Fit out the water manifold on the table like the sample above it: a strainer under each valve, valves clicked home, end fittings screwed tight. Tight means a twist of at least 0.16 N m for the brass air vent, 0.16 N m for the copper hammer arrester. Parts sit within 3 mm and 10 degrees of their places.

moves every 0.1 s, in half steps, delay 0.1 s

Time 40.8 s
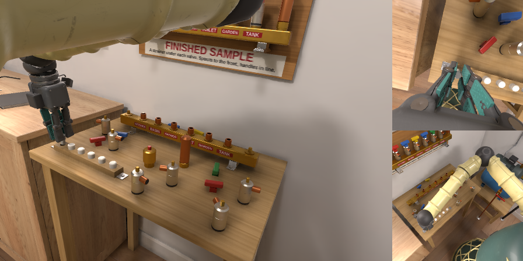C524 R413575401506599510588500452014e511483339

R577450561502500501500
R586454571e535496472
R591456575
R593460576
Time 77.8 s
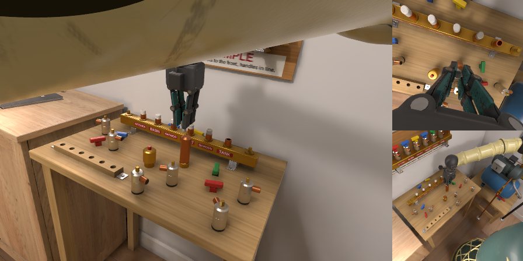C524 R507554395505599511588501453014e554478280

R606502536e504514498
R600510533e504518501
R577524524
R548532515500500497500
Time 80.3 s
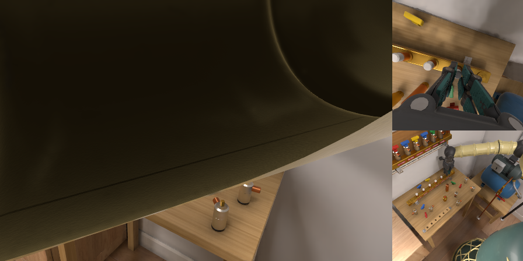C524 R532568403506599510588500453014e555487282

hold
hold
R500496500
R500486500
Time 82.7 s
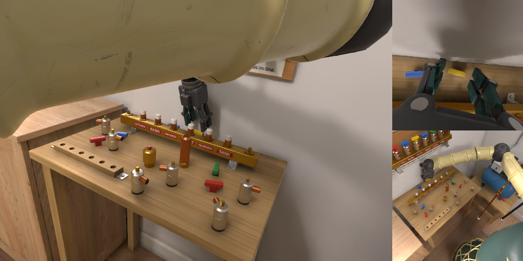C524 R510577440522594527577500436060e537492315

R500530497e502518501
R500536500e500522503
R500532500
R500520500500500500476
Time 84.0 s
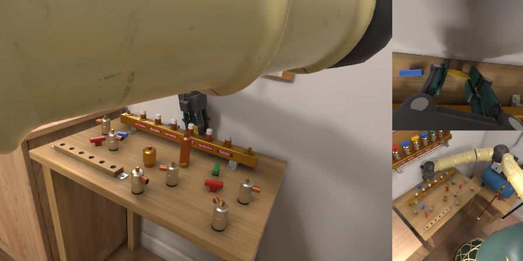C524 R508576439521594527578500438045e538489314

R438418455500488500500
R423440442499484502500e512460471
R412464433497482500500e512474474
R412496427497484500500
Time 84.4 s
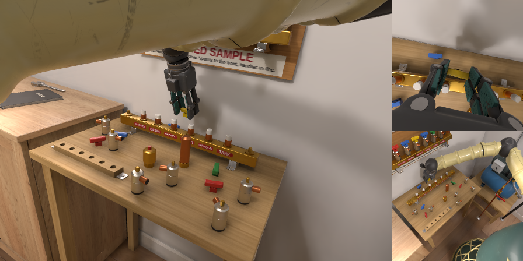C524 R494561428519594530584500446045e540479307

R414524429499488502500
R424554435499492502500
R439576442e503536508
R460580461
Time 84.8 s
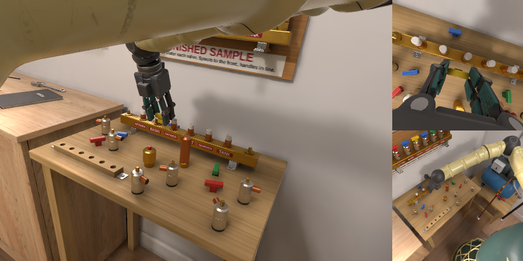C524 R475570411517594531588500453045e541482307

R478570476
R489546488
R495524496
R498510499
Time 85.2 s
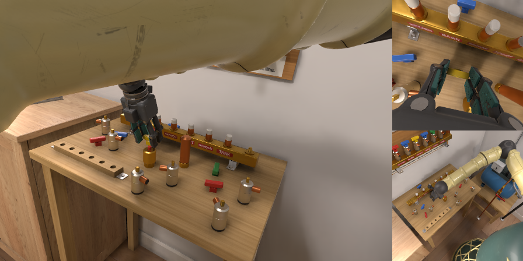C524 R472581408516594530588500453045e541487308

R500506500
hold
hold
hold
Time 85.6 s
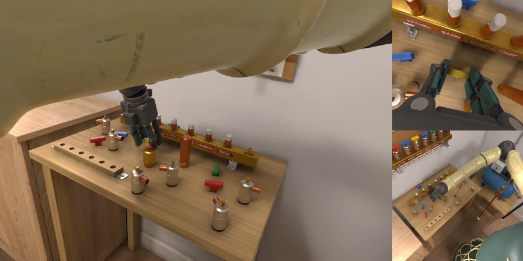C524 R472582408516594530588500453045e541488309

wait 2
R498506499
R497514497
R498516499
R500512500
R500506500
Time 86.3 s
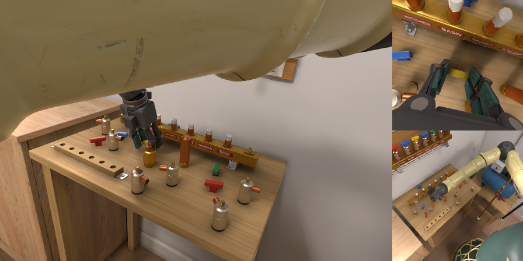C524 R472585408516594530588500453045e541489309

R498502499500500500515
R500502500500500500506
R500502500
hold
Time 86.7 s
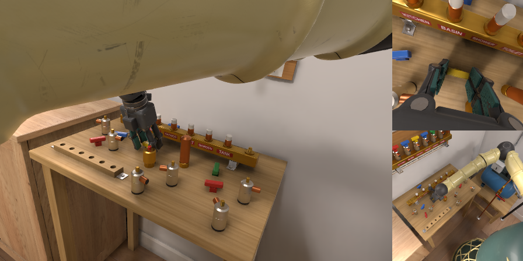C524 R472585408516594530588500453051e541489309

R498498499
R500488500
R500476500499502502500
R496464499496512502500e497486500
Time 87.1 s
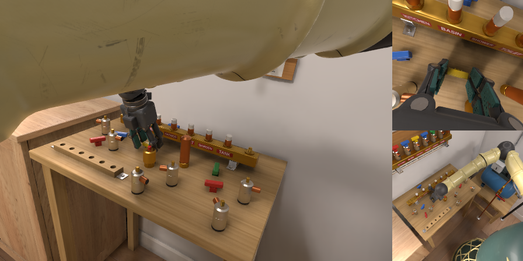C524 R472583408516594530588500452051e541487309

R488458498493524505500
R473456501489544509500
R459456499485564514500
R447462497482578518500
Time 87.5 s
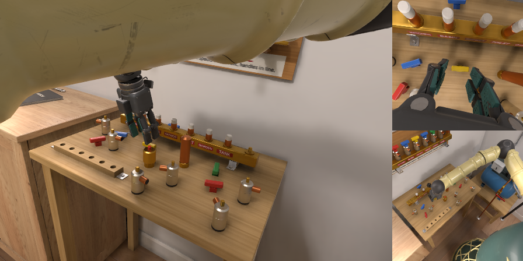C524 R466573407517597517568501427051e537484314

R444464497483584523500e476510535
R442468497488586526500e486518522
R442472497494586526495
R442476500499578526500
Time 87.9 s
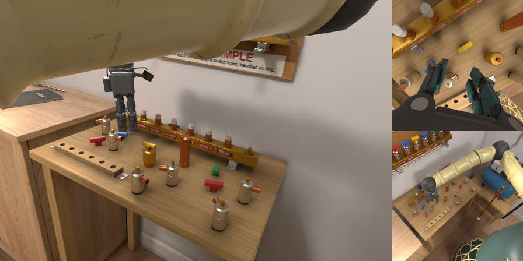C524 R452565406501600501501501400046e533486319

R449482501500570524500
R469498500502556520500
R486510501504538514500
R494514500502518507500
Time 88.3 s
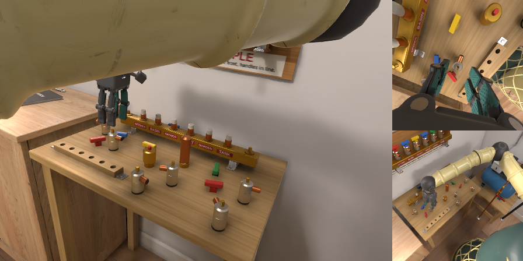C524 R446565407489599504466500406046e534488318

R498512499502506501500
R500508500
R500506500
hold
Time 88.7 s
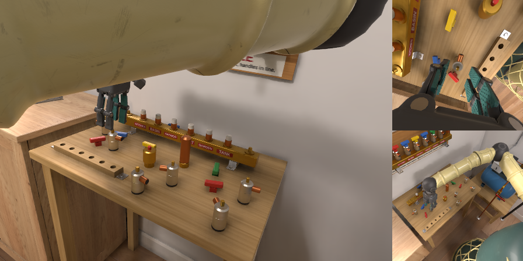C524 R446567406489599504464500407046e535489318

hold
hold
R500512500
R503528500
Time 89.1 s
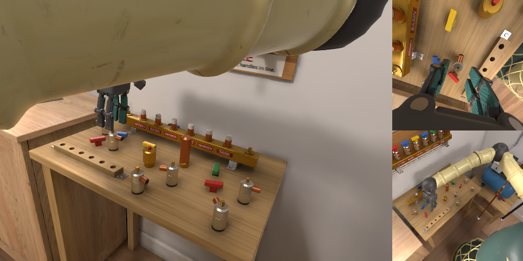C524 R446569406489599505464500407046e535490318

R502546501
R500556500
R498546499
R498528499500500500473e502524501
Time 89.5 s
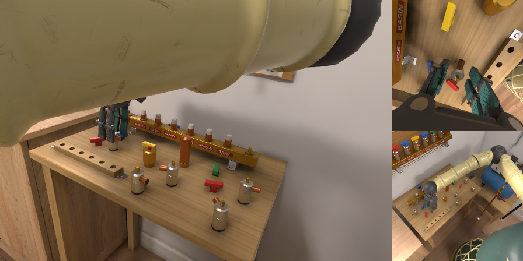C524 R446579407489599504464500407046e534495319

R498514499e504520498
Re500504500
hold
R498498499
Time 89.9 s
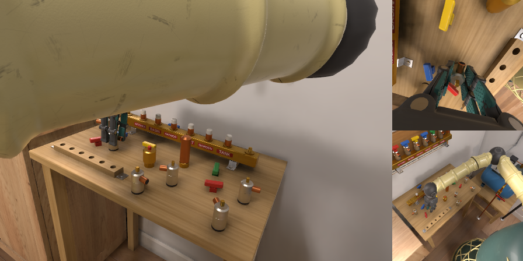C524 R446580407489599504464500407027e534497319

R500488500500502500492
R503476503500508500500
R514462512500526500500
R527452523500546500500
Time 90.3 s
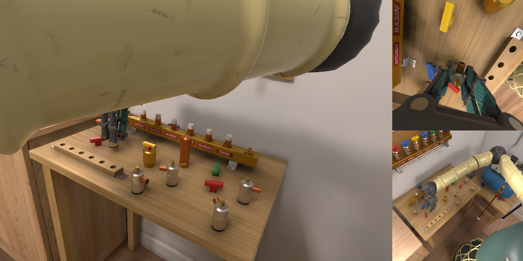C524 R449574408490599506451500413026e535494319

R543444536500566500500
R553442548500582497500
R558446552500590497500e492458501
R560450553501594498500
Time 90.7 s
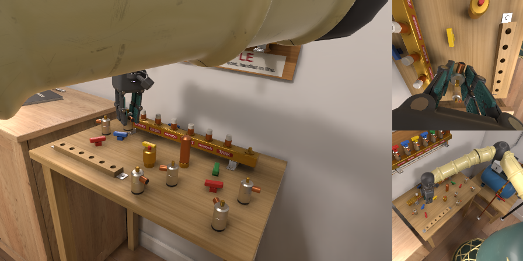C524 R460562419495599510409500459026e534485318

R561452555501594498500
R560454553501592498500
R553460548503582500500
R546472542503570500500
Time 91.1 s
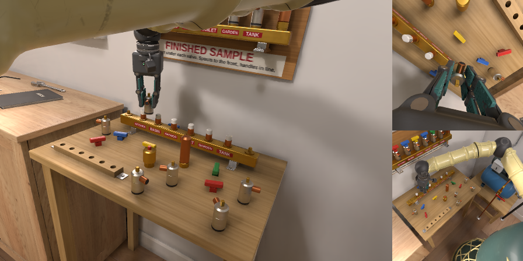C524 R473553430502599511403499524026e530477320

R530490526501554498500
R511506512501538498500
R500512503501520498500
R500512500
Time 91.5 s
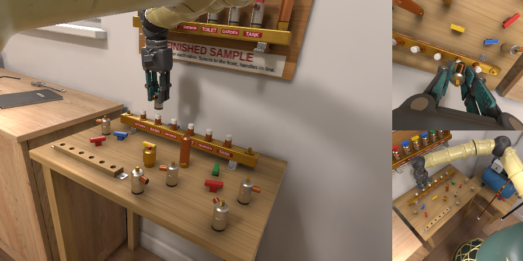C524 R475554433506599511412500547026e528475322

R500510500
hold
hold
R498500499
hold
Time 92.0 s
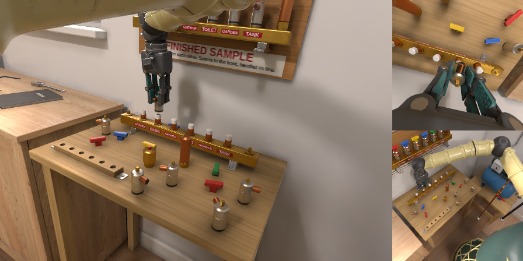C524 R476555433506599511412500547026e528475322

hold
hold
R499504502500502500500
R499510502
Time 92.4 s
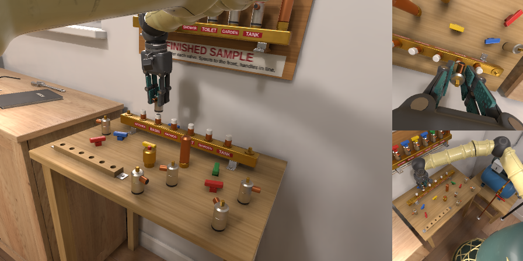C524 R476556433506599511412500548026e527476322

R497518500
R498522499
R498524499
R500522500e503518503
